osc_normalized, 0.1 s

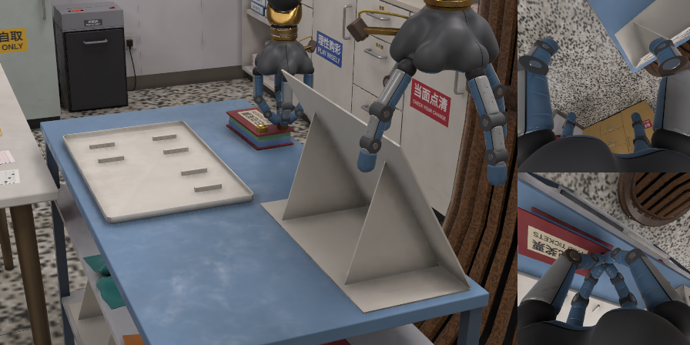R 368 -319 63, 0 1 -100, 39 92 1, 7, tips 0 -13 176, 15 -2 177, 1 14 176, -14 2 177. L 611 452 299, 0 0 -100, 0 -100 0, 195, tips 0 110 179, 110 0 179, 0 -110 179, -110 0 179. Base. Camera 1330 1234 689, -46 -80 -38, -87 50 1

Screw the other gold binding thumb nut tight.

[-0.004, 0.000, -0.013, 0.005, -0.002, -0.295, 1.00, 0.000, 0.000, 0.000, 0.007, 0.000, -0.001, 0.000, 0.006, -0.001, -0.006, -0.005, 0.000, 0.000, 0.000, 0.000, 0.000, 0.000, 0.000, -1.00, 0.000, 0.000, 0.000, 0.000, 0.000, 0.000, 0.000, 0.000, 0.000, 0.000, 0.000, 0.000, 0.000, 0.000, 0.000]
